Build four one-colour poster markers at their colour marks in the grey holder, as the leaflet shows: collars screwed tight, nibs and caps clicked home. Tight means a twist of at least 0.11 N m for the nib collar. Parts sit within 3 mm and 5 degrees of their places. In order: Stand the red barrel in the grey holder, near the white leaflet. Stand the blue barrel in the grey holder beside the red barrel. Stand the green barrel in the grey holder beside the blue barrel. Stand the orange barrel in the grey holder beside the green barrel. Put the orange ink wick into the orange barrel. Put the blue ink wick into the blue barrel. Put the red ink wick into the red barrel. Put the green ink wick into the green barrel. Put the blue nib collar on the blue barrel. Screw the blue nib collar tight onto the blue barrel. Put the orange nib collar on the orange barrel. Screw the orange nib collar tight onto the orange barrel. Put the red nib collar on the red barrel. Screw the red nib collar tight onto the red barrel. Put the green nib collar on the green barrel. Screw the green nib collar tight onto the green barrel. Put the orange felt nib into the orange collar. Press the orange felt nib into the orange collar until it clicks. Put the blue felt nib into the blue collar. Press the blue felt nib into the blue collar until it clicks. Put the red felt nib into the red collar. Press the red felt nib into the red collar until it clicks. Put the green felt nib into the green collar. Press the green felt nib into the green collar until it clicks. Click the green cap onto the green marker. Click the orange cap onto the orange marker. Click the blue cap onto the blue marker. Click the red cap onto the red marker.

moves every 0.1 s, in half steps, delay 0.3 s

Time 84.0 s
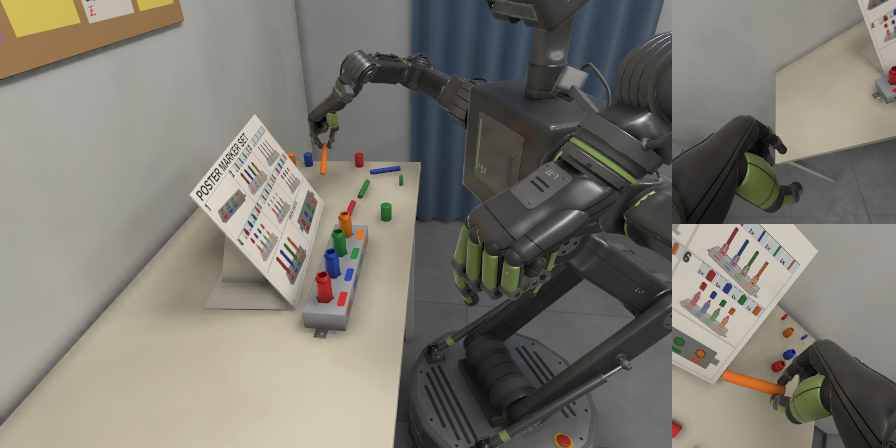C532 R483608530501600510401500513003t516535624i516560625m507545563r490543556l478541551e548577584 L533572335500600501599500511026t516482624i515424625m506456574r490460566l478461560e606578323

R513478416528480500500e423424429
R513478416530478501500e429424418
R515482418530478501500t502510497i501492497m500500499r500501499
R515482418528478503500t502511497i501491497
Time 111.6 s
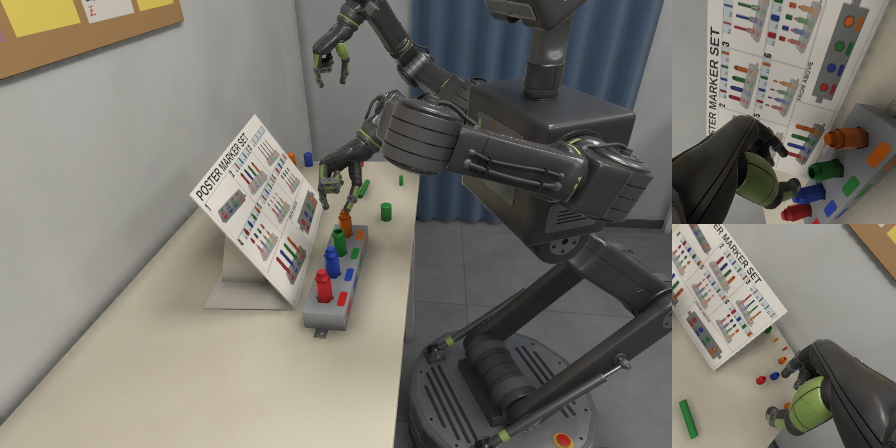C532 R490571545500600501404500471027t515518625i515576626m507544574r490540566l479539560e552576585 L491610452483584449594499467018t515477624i515430625m507457573r490458564l478459558e523553391

L517508580537500488500
L515512581538498489500
L515514581536498490500e490536532
L515514581536500490500e496518529
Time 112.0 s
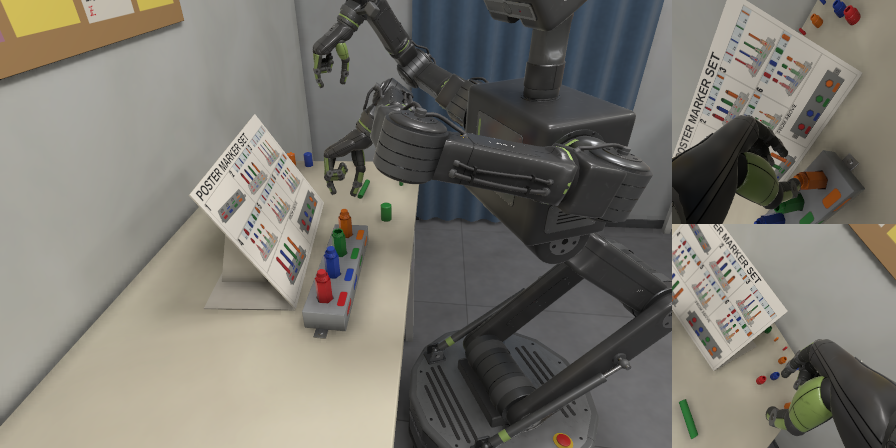C532 R490571545500600501404500471027t515518625i515576626m507544574r490540566l479539560e552576585 L496612474493597477595499468018t515477624i515430625m507457574r490460566l479461560e520561399

L516516578538500489500e498512525
L516520578538498489500e496524527
L514526577536498490500
L514532577536498490500
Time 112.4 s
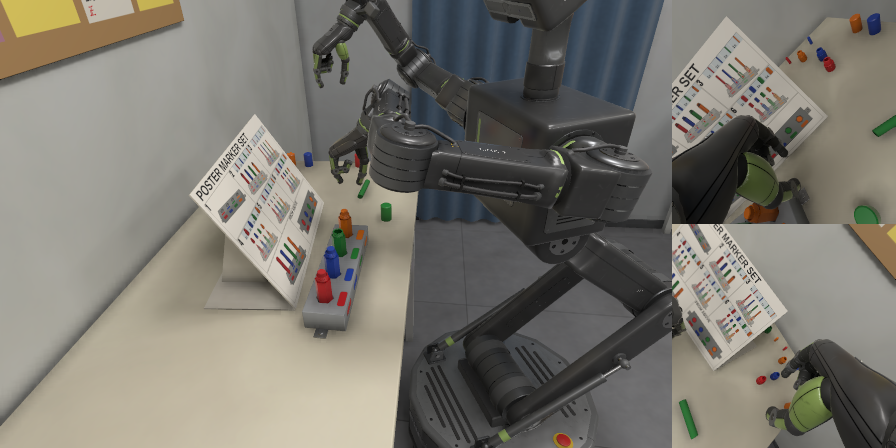C532 R490571545500600501404500471027t515518625i515576626m507544574r490540566l479539560e552576585 L499615491501600500595499468018t515477624i515430625m507457574r490460566l479461560e519566404

L515536574538498489500
L514542569538498489500
L512546555532500492500e502580514
L508542538525500495500
